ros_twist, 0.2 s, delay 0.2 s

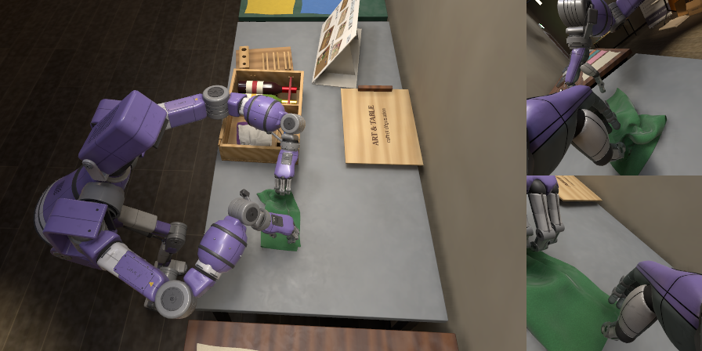R 615 -70 56, 0 0 -100, 99 16 0, 30, tips 15 24 124, 21 69 126, 4 69 126, -12 70 122. L 602 111 57, -3 -20 -98, 11 97 -20, 22, tips 15 -30 123, 21 -66 125, 4 -68 125, -13 -67 122. Base. Camera 656 -617 1202, -9 56 -83, 99 9 -4

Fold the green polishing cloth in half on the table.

right_twist: {linear: {x: 0.000, y: 0.003, z: -0.060}, angular: {x: 0.00, y: 0.00, z: 0.00}}
right_gripper: {position: 0.030}
right_thumb: {thumb_x: 0.000, thumb_y: 0.000, thumb_z: 0.000}
right_index: {index_x: 0.000, index_y: 0.000, index_z: 0.000}
right_middle: {middle_x: 0.000, middle_y: 0.000, middle_z: 0.000}
right_ring: {ring_x: 0.000, ring_y: 0.000, ring_z: 0.000}
left_twist: {linear: {x: -0.001, y: -0.010, z: -0.049}, angular: {x: -0.06, y: -0.01, z: 0.01}}
left_gripper: {position: 0.017}
left_thumb: {thumb_x: 0.002, thumb_y: -0.030, thumb_z: -0.008}
left_index: {index_x: 0.000, index_y: 0.020, index_z: -0.006}
left_middle: {middle_x: 0.000, middle_y: 0.017, middle_z: -0.004}
left_ring: {ring_x: 0.000, ring_y: 0.000, ring_z: 0.000}
cmd_vel: {linear: {x: 0.000, y: 0.000}, angular: {z: 0.00}}
